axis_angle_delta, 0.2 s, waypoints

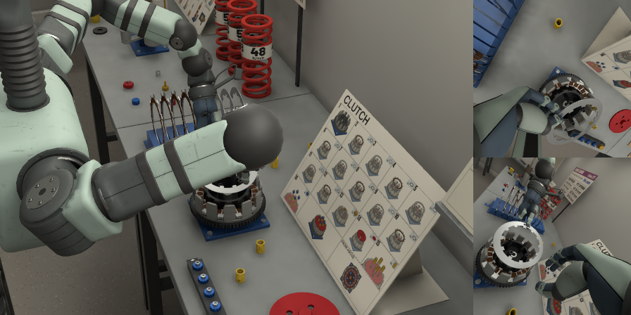R 453 51 193, -2 19 -98, 63 77 13, 30, tips 13 18 104, 20 60 105, 5 61 105, -8 34 56. L 442 225 150, -6 -96 -28, -2 -28 96, 0, tips 13 -35 103, 20 -43 105, 4 -43 104, -9 -36 47. Base. Camera 52 -1069 1054, 26 78 -57, 95 -32 -1

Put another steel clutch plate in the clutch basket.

right position: 0.0 0.0 0.0; thumb: 0.0 0.0 0.0; index: 0.0 0.0 0.0; middle: 0.0 0.0 0.0; ring: 0.0 0.1 0.0
left position: 0.0 0.0 -0.1; rotation: 0.41 0.00 0.91 0.3; thumb: 0.4 -2.9 -1.8; index: -0.5 1.6 -0.9; middle: 0.0 1.4 -0.9; ring: 0.0 0.0 0.0
base: 0.0 0.0 0.0
